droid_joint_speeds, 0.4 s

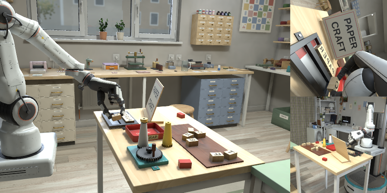R joints -42 -14 143 -91 66 56, 460 80 64, 19 -57 -80, 98 9 16, 20, tips 21 38 176, 21 94 178, 9 64 89, -15 61 79, -31 59 72. Torso joints 346. Camera 283 -1052 435, 26 93 -24, 96 -26 3

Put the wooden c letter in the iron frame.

[0.00, 0.03, 0.01, -0.02, -0.01, 0.05, 0.96, 0.000, 0.000, 0.000, 0.000, 0.000, 0.000, 0.000, 0.000, 0.000, 0.000, 0.000, 0.000, 0.000, 0.000, 0.000, 0.000]
